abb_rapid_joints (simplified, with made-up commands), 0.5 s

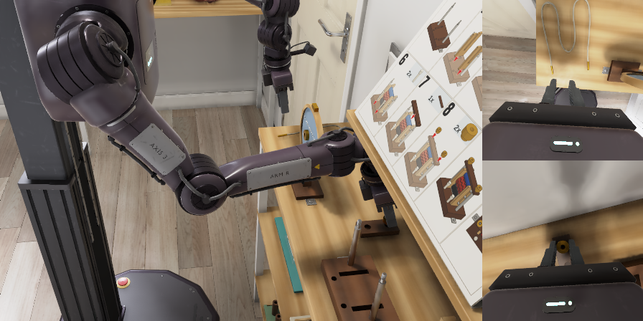R joints 30 -3 -20 66 4 -75 18, 655 -86 41, 36 -1 -93, -3 -100 0, 24. L joints 65 62 -75 117 -84 -22 149, 432 256 125, 17 2 -99, 13 -99 0, 24. Torso joints 775. Base. Camera 313 -899 809, 0 80 -60, 100 0 1
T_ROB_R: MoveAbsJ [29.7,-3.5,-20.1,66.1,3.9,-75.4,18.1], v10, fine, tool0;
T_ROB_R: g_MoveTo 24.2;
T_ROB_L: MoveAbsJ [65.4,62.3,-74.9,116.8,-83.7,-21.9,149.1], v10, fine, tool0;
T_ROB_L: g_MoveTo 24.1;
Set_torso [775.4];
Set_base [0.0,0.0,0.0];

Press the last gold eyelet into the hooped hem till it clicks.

T_ROB_R: MoveAbsJ [17.1,9.8,-31.0,89.6,7.0,-70.3,17.2], v200, fine, tool0;
T_ROB_R: g_MoveTo 0.0;
T_ROB_L: MoveAbsJ [65.4,62.2,-74.9,116.8,-83.7,-21.9,149.0], v10, fine, tool0;
Set_base [-0.1,0.0,0.0];
